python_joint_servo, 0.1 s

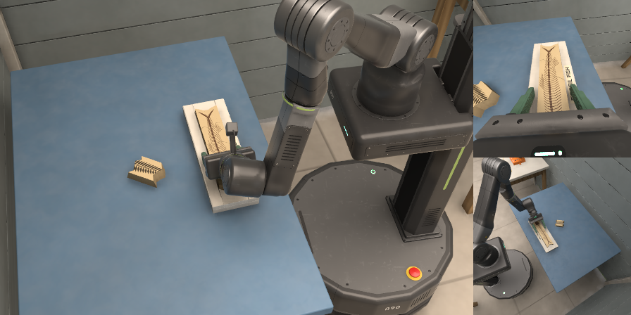R joints -37 63 98 -49 65 -18, 484 78 44, 8 -80 -59, -100 -10 0, 72. Torso joints 434. Base. Camera 604 971 1112, -11 -63 -77, -99 17 1
arm.servo_j([-0.653, 1.092, 1.711, -0.853, 1.142, -0.315])
arm.gripper.move(0.072)
torso.move(0.434)
base.move(0.000, 0.000, 0.000)

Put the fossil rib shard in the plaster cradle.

arm.servo_j([-0.653, 1.093, 1.710, -0.853, 1.143, -0.315])
arm.gripper.move(0.076)
